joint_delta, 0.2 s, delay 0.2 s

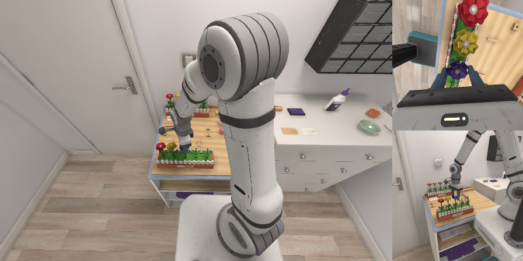R joints -34 21 128 1 31 -76, 394 224 177, 0 1 -100, 95 32 0, 50. Torso joints 587. Base. Head 2 51. Camera -1 152 793, 63 2 -78, 3 -100 0

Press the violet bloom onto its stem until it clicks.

R500502500500498500515 B500500500 E499500
